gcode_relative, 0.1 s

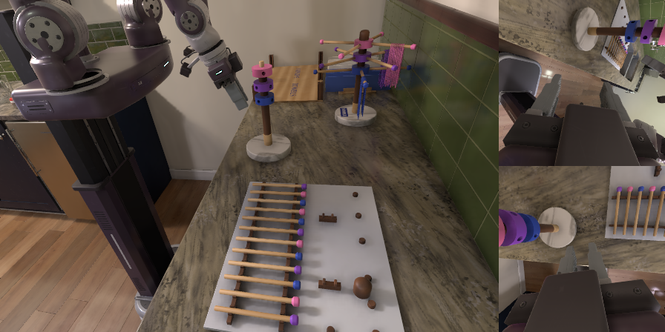R 390 -56 233, 34 14 -93, 15 -98 -9, 23. L 257 266 204, 38 -67 -64, 12 -65 75, 66. Base. Camera 537 -739 508, -18 80 -57, 98 14 -11

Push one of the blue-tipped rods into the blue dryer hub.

T1 G91 G1 X4.0 Y-8.9 Z-9.3 A-0.9 B2.0 C-0.9 S22.8
T2 G91 G1 X0.4 Y0.2 Z-0.2
